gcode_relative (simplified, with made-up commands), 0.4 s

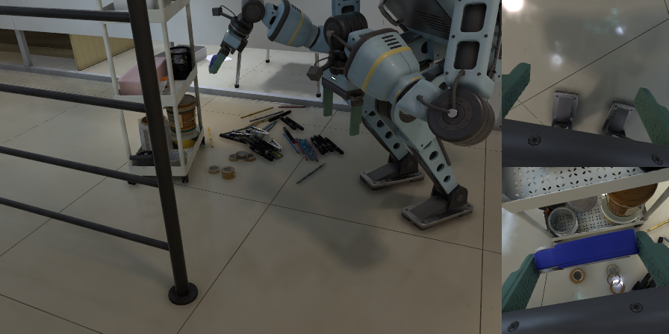R 479 -422 381, 51 -31 -80, -44 -89 6, 98. L 336 99 363, 0 0 -100, 0 -100 0, 110. Camera 866 964 812, -29 -82 -49, -93 35 -4

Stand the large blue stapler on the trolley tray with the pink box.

T1 G91 G1 X54.5 Y-27.4 Z-8.2 A-0.4 B0.6 C0.0 S92.3
